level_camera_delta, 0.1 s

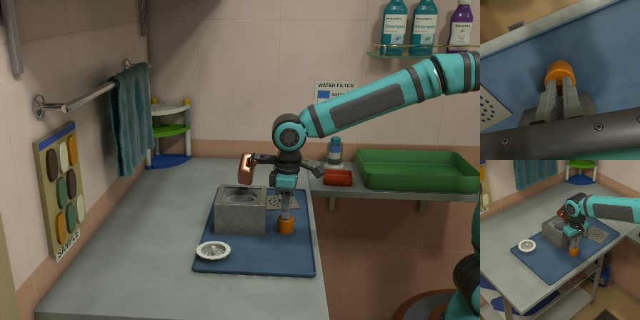R 123 548 1127, 0 100 0, -21 0 -98, 9. Camera 607, 0 33 94, 100 0 0

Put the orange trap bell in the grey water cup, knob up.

R500473499500500500491
